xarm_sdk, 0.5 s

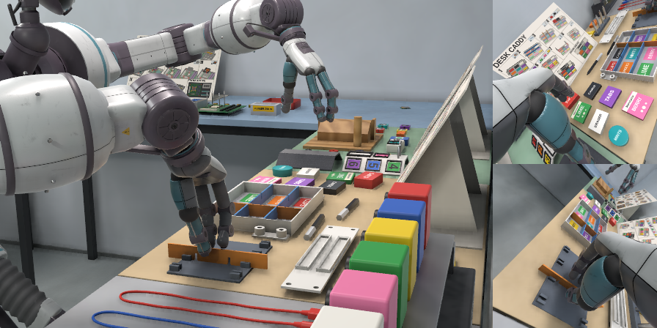R 639 -219 42, 16 0 -99, 1 100 0, 16, tips 22 40 153, 29 77 155, 6 76 155. L 632 389 154, 0 1 -100, -81 59 1, 119, tips 21 14 152, 30 -130 154, 6 -130 154. Base. Camera 1042 -1148 406, -33 91 -23, 94 34 -2
right.set_servo_cartesian([639.4, -219.0, 42.1, -179.9, 8.9, 179.7])
right.set_gripper_position(116)
right.move_thumb(21.6, 39.7, 152.8)
right.move_index(29.5, 76.6, 154.9)
right.move_middle(5.6, 76.0, 154.6)
left.set_servo_cartesian([632.3, 388.9, 154.1, 179.5, 0.5, -125.8])
left.set_gripper_position(850)
left.move_thumb(21.4, 13.6, 151.9)
left.move_index(29.9, -129.6, 153.6)
left.move_middle(5.8, -130.1, 154.5)
base.move(0.0, 0.0, 0.0)

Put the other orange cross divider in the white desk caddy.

right.set_servo_cartesian([639.3, -218.8, 30.8, -179.9, 9.0, 179.7])
right.set_gripper_position(118)
right.move_thumb(21.8, 39.7, 152.8)
left.set_servo_cartesian([632.2, 388.8, 154.2, 179.5, 0.5, -125.8])
base.move(0.0, 0.1, 0.0)
